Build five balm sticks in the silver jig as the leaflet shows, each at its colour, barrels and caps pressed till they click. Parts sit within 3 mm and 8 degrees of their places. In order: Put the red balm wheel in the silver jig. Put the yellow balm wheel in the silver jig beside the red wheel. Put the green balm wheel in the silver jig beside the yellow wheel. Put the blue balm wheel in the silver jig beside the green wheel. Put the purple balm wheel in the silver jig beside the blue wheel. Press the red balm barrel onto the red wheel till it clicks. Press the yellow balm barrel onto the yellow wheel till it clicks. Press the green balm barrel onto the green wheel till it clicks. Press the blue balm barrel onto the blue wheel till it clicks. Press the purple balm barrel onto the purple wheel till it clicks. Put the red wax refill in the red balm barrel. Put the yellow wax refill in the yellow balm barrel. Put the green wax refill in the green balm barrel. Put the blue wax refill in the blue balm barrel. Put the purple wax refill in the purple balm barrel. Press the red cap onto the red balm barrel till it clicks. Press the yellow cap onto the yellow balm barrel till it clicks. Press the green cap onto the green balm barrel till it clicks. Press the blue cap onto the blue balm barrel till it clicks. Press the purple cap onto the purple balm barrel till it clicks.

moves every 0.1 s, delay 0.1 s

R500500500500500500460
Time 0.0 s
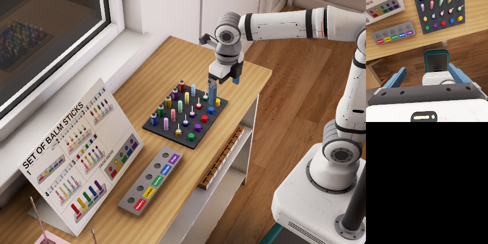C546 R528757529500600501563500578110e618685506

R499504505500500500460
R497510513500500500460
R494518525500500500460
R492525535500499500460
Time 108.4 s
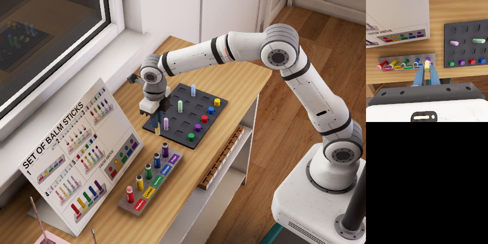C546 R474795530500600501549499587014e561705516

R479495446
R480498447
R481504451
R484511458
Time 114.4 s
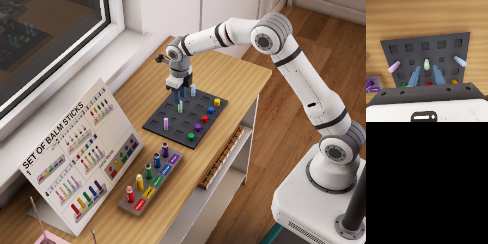C546 R494820589501600501549499587030e561714545

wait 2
R500504499
R500508499
R500509499
R500506500
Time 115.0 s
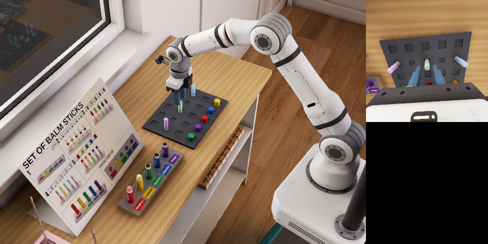C546 R494822588501600501549499587030e560715545

R501503500
hold
hold
hold
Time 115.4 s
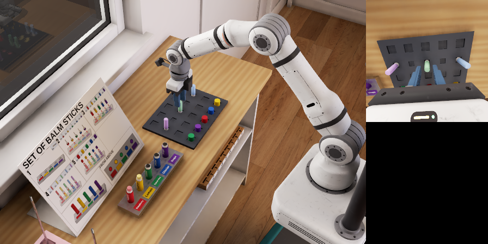C546 R494823588501600501549499587030e560715545

R500500500500500500481
hold
hold
hold
hold
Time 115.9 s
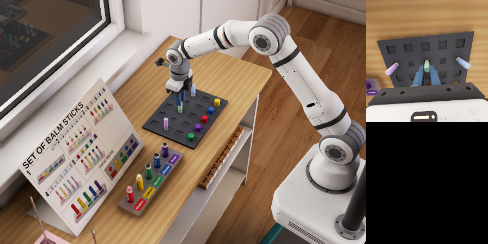C546 R494824588501600501549499587014e560715545

R500500500500500500495
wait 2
R500490499
R499480496
R495471483
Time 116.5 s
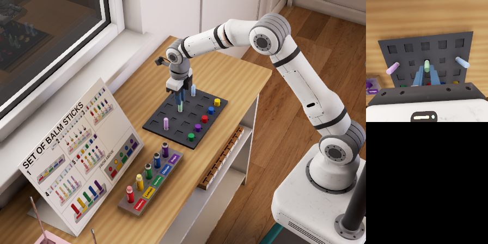C546 R494821588501600501549499587014e560715545

R490469470
R486472459
R485477454
R483482451
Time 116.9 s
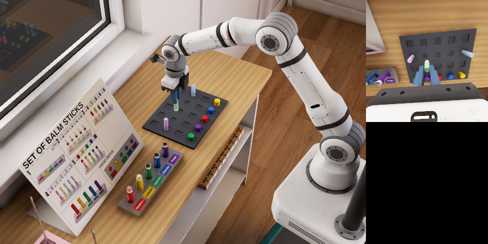C546 R490809575501600501549499587014e563709537

R483483450
R483485450
R483485450499500501500
R483486449
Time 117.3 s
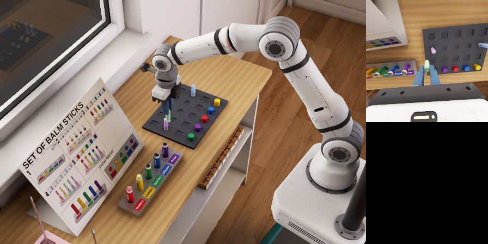C546 R483802554501600501549499587014e563705527

R483486449
R483485449
R483486449
R482488449
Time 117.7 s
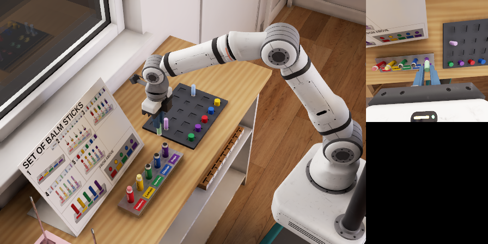C546 R476796532500600501549499587014e562704518

R483492450
R484499454
R487508461
R492518476
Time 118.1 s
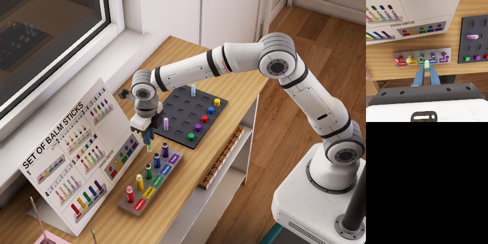C546 R469794512500600501549499587014e558706509

R497522491
R500519499
R500511501
R501505500
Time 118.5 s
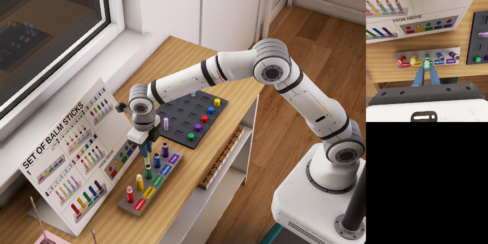C546 R468802507500600500549500587014e555709507

hold
R500500500
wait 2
R501504500
R501509500
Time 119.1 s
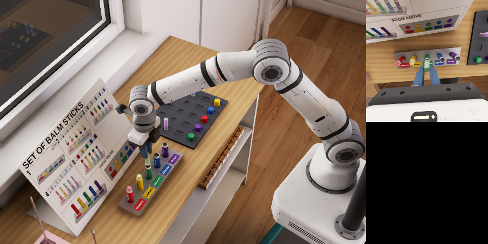C546 R468803508500600500549500587014e554709507

R501514500
R500516500
R500517500
R500517500
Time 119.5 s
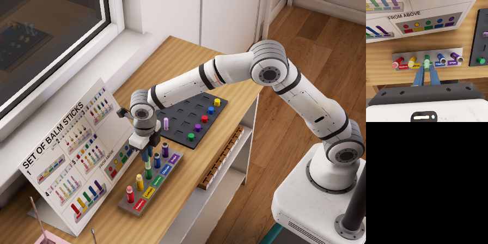C546 R468807508500600500549500587014e553710507

R500516500
R501514500
R501510500
R500506500
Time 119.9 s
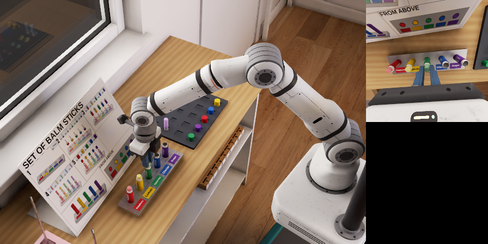C546 R468815508500600500549500587014e550713507

R500503500
hold
hold
R500500500500500500513
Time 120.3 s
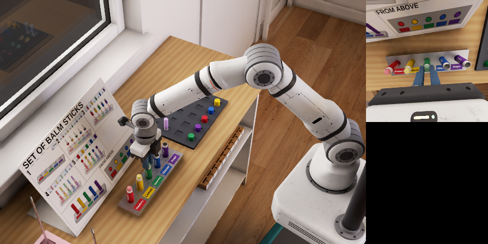C546 R468817508500600500549500587014e550713507

hold
hold
hold
hold
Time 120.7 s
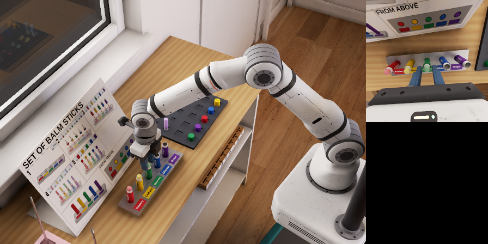C546 R468817508500600500549500587027e550713507

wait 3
R500489500500500500503
R501478502
R505467511
R509465524
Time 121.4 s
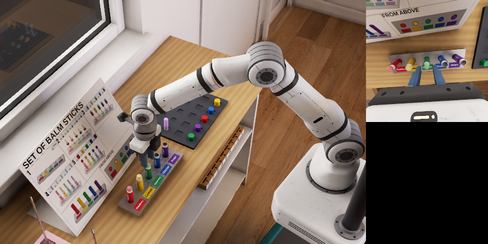C546 R469811508500600500549500587030e552712507

R514473538
R519485548
R521495552
R521499553
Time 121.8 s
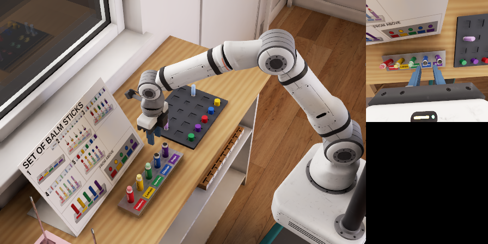C546 R475801525500600500549500587030e559706513

R521502553
R521503554
R521504553
R521504553
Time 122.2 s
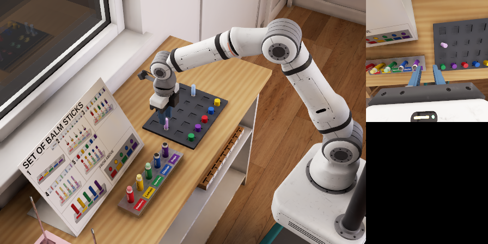C546 R482802545500600500549500587030e563704522

R521504553
R521504554
R520503553
R520503553
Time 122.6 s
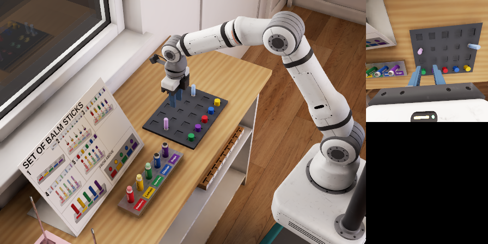C546 R492804571500600500549500587030e566704532

R520504553
R521505553
R521507553
R520510551
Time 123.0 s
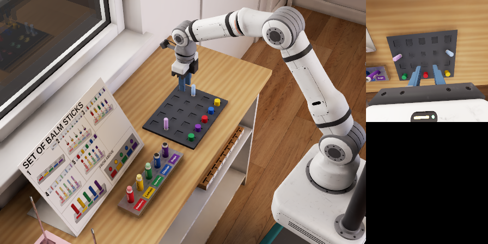C546 R500806593500600500549500587030e568707542

R517516545
R514522536
R508524520
R503523507
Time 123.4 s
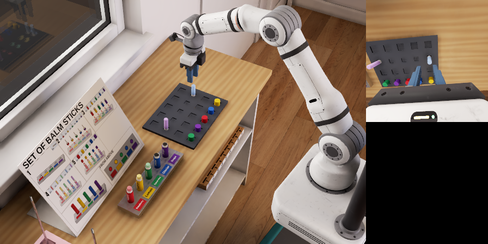C546 R506813611500600500549500587030e568713553

R500517500
R500510500
R500504500
hold
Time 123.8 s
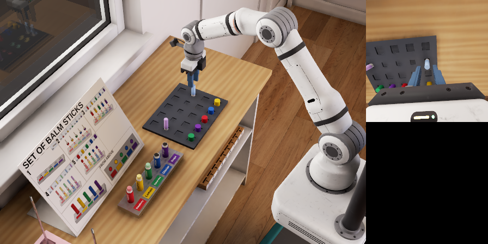C546 R506820611500600500549500587030e566716556

hold
hold
R501504500
R501508500
R501510500
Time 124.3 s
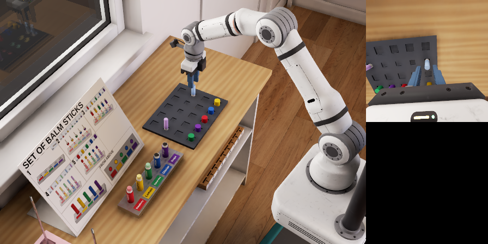C546 R507821611500600500549500587030e566717556

R500507500
R500504500
hold
hold
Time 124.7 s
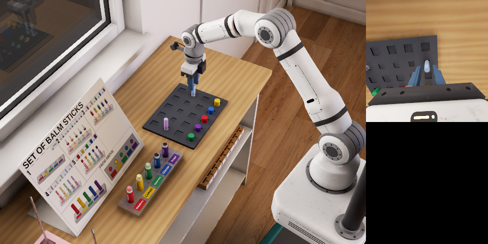C546 R507824611500600500549500587030e566718557

hold
R501499499500500500481
hold
R500500500
hold
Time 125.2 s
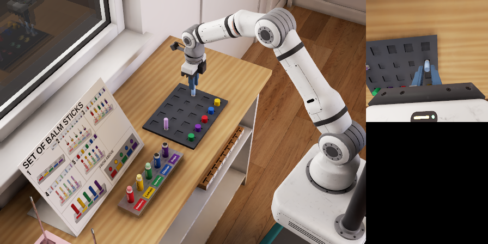C546 R507824611500600500549500587015e566718556

R500500500500500500495
hold
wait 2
R500491499
R498480496
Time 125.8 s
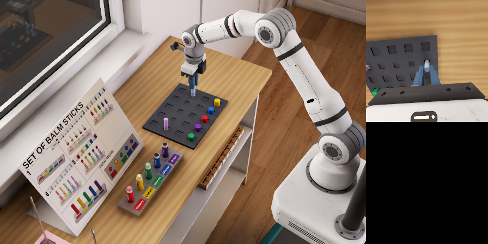C546 R507823611500600500549500587014e566718556

R494471483
R489470470
R485473458
R483478453
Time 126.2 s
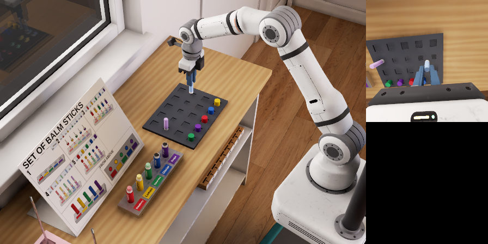C546 R504812603500600501549499587014e568712551

R482483450
R482485450
R482487449
R482487449
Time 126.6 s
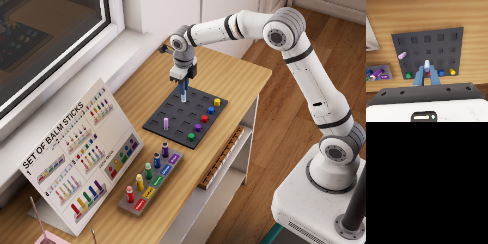C546 R496805582500600501549499587014e568706539

R481487449
R481487450
R482488449
R482487449
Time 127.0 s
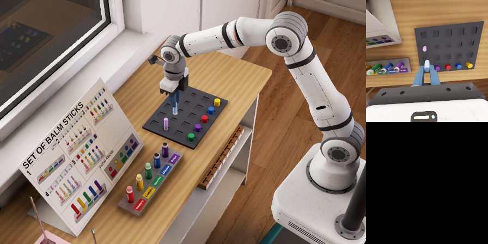C546 R489800560500600501549499587014e567703529

R482487449
R481488449
R481490449
R481493450
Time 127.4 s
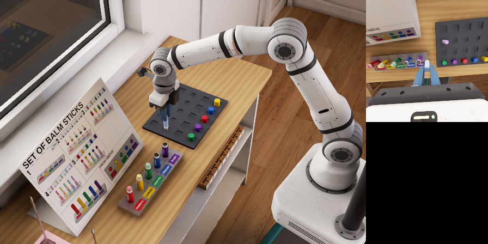C546 R481794538500600501549499587014e566702519

R484501454
R486509461
R491518476
R496522491
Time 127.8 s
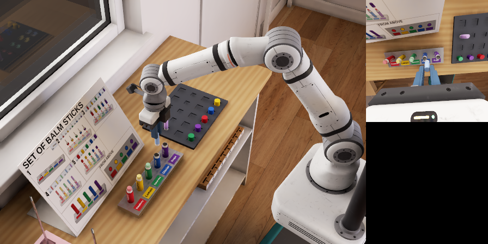C546 R475796520500600501549499587014e562703512

R500519499
R501511501
R501505500
hold
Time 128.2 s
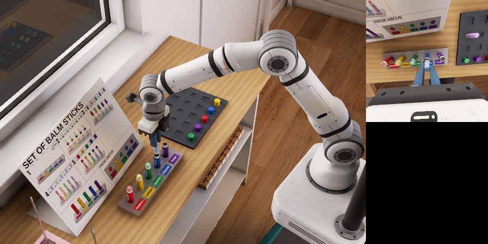C546 R475803519500600500549500587014e559705512

R500500500
hold
R500500500
R500504500
R500509500
R500514500
